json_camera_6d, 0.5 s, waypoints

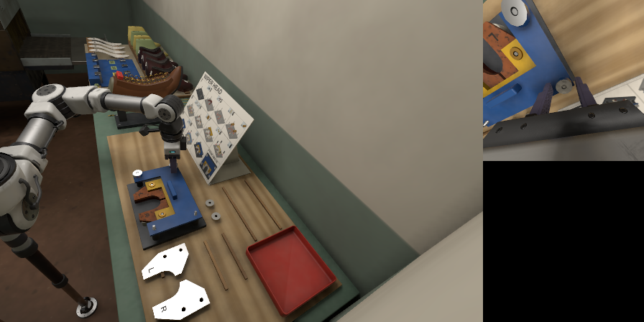R -242 13 800, -15 74 65, -22 -67 71, 44. Base. Camera 649, 15 -75 -65
{"arm": {"position": [-0.242, 0.013, 0.800], "rotation": [-0.964, 0.037, -0.265, -0.221, -0.669, 0.710], "gripper": 0.044}, "base": [0.000, 0.000, 0.000]}

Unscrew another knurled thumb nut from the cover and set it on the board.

{"arm": {"position": [-0.242, 0.013, 0.800], "rotation": [-0.963, 0.035, -0.266, -0.221, -0.667, 0.712], "gripper": 0.004}, "base": [0.000, 0.000, 0.000]}
